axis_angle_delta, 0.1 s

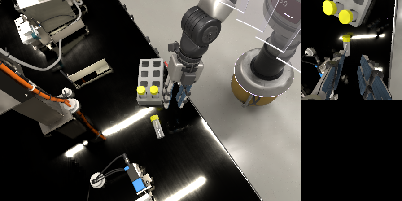R 734 113 146, 43 15 -89, -86 38 -35, 36. Camera 858 365 807, -8 -40 -91, -86 49 -13

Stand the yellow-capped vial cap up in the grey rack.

position: 2.3 -0.6 -2.3; rotation: -0.09 -0.38 0.92 8.7
